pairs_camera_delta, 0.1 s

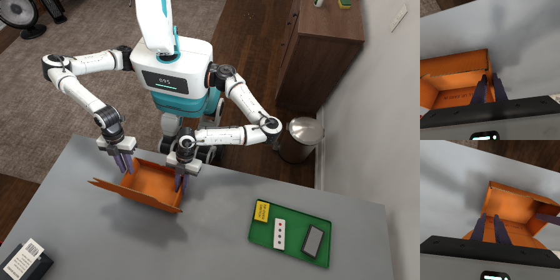R -333 120 879, 1 75 66, 98 12 -14, 23. L -121 207 907, -15 83 53, 94 28 -17, 18. Base. Camera 934, -3 -49 -87

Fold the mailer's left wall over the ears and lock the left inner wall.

R: position x=+1 y=+4 z=+2 rotation rx=+0.1 ry=+1.5 rz=-1.4 grip=-23 | L: position x=-2 y=+1 z=+0 rotation rx=-0.2 ry=+1.1 rz=+0.0 grip=-9 | base forward=+0 left=+0 turn_left=+0.0
